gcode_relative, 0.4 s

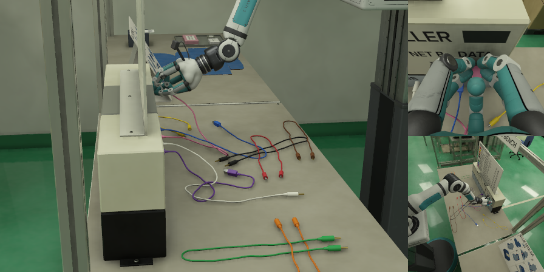R 803 207 177, 88 0 -47, -38 -59 -71, 18, tips 0 -16 147, 15 -5 147, 10 10 146, 13 -17 93, -11 -5 144. Base. Camera 896 2068 716, -12 -93 -35, -99 13 0

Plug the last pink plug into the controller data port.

G91 G1 X2.5 Y1.4 Z0.9 A0.1 B-0.8 C0.0 S3.4
